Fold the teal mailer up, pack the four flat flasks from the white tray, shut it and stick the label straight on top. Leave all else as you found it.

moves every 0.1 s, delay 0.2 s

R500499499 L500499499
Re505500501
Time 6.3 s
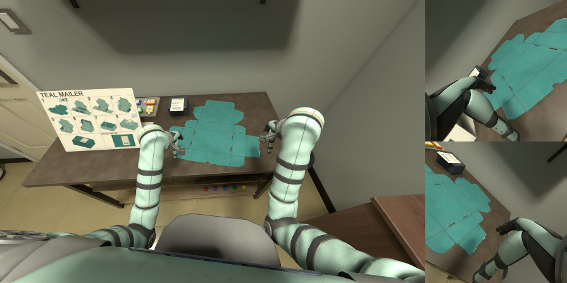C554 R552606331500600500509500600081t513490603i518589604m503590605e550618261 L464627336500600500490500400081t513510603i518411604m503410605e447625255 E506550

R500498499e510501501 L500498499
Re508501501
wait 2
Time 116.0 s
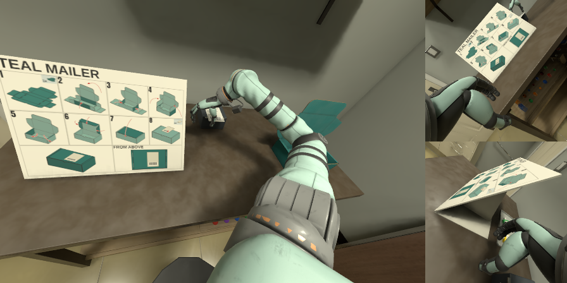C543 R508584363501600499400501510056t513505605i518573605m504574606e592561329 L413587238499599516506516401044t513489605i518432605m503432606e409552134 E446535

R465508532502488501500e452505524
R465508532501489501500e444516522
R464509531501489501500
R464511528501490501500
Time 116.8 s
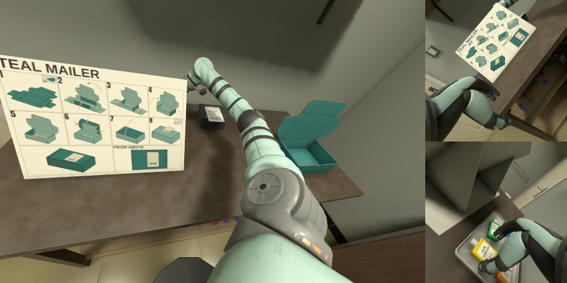C543 R476595391500600499403500475056t513505605i518573605m504574606e543565346 L413588238499599516506516401044t513489605i518432605m503432606e409551134 E446535

hold
hold
R500512499t500501500i500499500m500499500
R500524500500499500500
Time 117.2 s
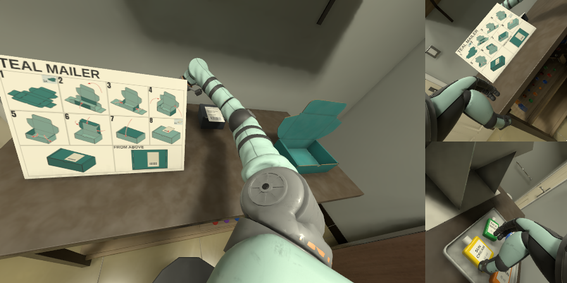C543 R474596392500600500403500474056t513505605i518573605m504574606e542566347 L413587237499599516506516401044t513489605i518432605m503432606e409551134 E446535

R500524500
R500517499
R501508498
hold
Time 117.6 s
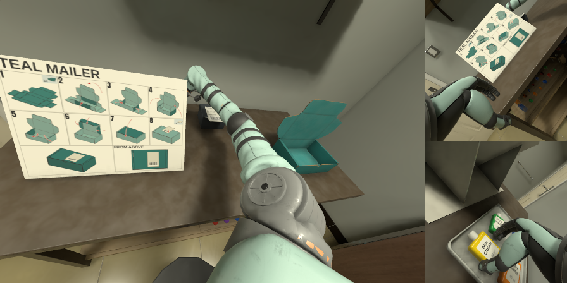C543 R474605393500600500404500473055t513506605i518573605m504573606e541570345 L413588238499599516506516401044t513489605i518432605m503432606e409551134 E446535

hold
hold
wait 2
R500498499
hold
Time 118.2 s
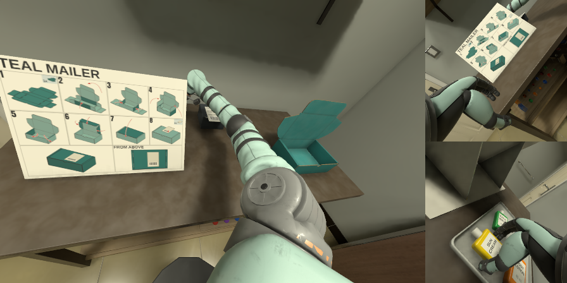C543 R474607393500600500404500473055t513506605i518573605m504573606e542571345 L413588238499599516506516401044t513489605i518432605m503432606e409551134 E446535

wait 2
Rt500505500i500495500m500495500
hold
Ri500495500m500495500
Rt500504500i500495500m500495500
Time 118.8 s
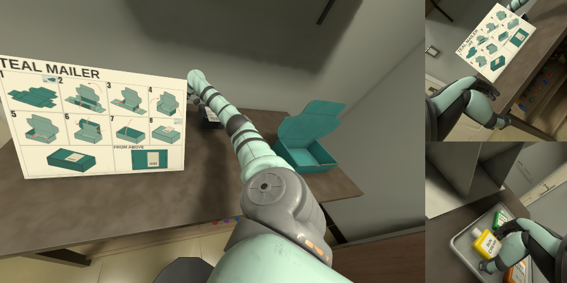C543 R474607393500600500404500473050t513508605i518570605m504571606e541571345 L413588238499599516506516401044t513489605i518432605m503432606e409551134 E446535

Rt500504500i500495500m500495500
Rt500499500i499500500m500497500
Rt500505499i500498499m500499499
Rt501511499i500495499m500498499
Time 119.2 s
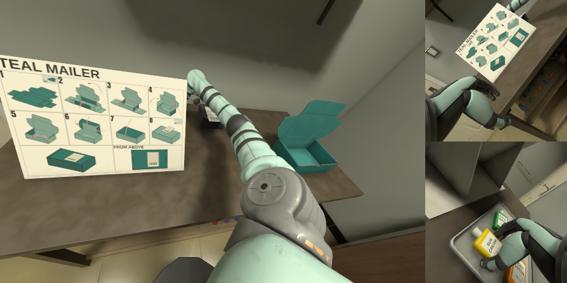C543 R474607393500600500404500473044t513510605i518566605m504566606e541571345 L413588238499599516506516401044t513489605i518432605m503432606e409551134 E446535

Rt501515498i500491499m500496499
hold
Rt500514498i500490499m500494499
hold
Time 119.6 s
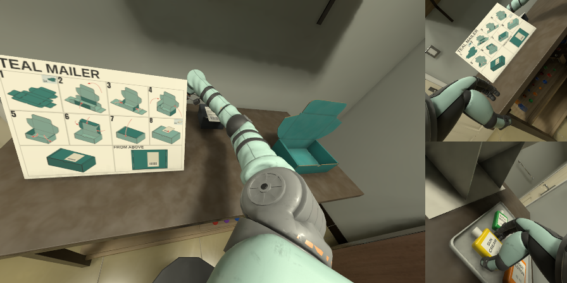C543 R474607393500600500404500473042t513512604i518566605m504566605e541571345 L413587238499599516506516401044t513489605i518432605m503432606e409551134 E446535

hold
R500486499
R502475497
R514471491500499500500
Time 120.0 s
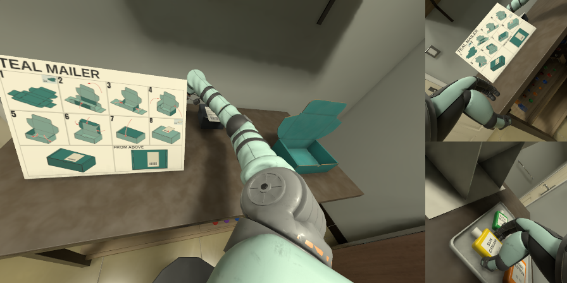C543 R474606393500600500404500473041t512512604i518565605m504566605e541570346 L413587238499599516506516401044t513489605i518432605m503432606e409551134 E446535

R526470484500498500500
R535471479500500500500
R539474476499504500500
R539477475499510500500
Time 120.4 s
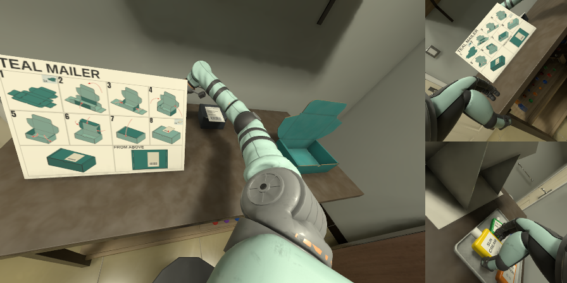C543 R481594388500600501404500472041t512512604i518565605m504566605e556564345 L413587237499599516506516401044t513489605i518432605m503432606e409551134 E446535

R537480476499515500500t502514498i499491499
R534483477499517500500
R533486479499517500500e541491478
R535489480499517500500e537506477
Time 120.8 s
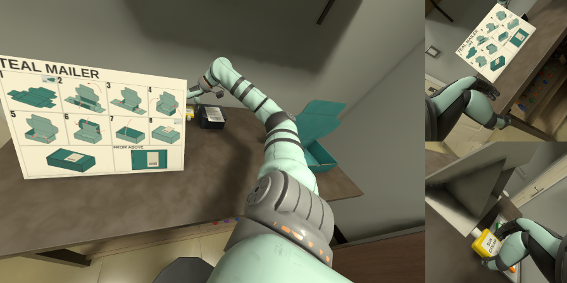C543 R496586380500600501401500486041t512512604i518565605m504566605e574556340 L413587238499599516506516401044t513489605i518432605m503432606e409552134 E446535

R538490480499518500500e535513475
R541490481499518500500e531517474
R544490481500518499500
R547493480500518499500
